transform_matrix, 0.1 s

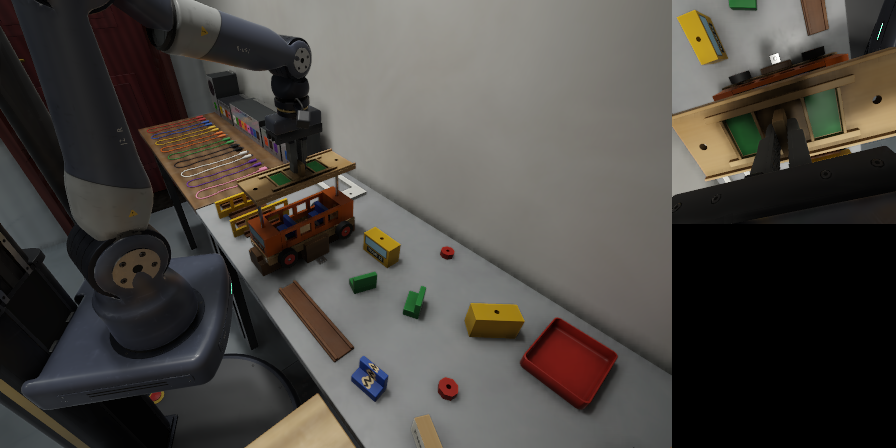R 353 248 242, -1 1 -100, -89 -46 0, 11. Base. Camera 337 -426 594, 12 78 -62, 99 -16 -2
matrix: 0.462 -0.887 -0.006 0.353 -0.887 -0.463 0.007 0.248 -0.009 0.002 -1.000 0.242; gripper: 0.011
base: 0.000 0.000 0.000

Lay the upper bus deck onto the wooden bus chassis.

matrix: 0.462 -0.887 -0.004 0.353 -0.887 -0.462 0.000 0.248 -0.001 0.004 -1.000 0.237; gripper: 0.000
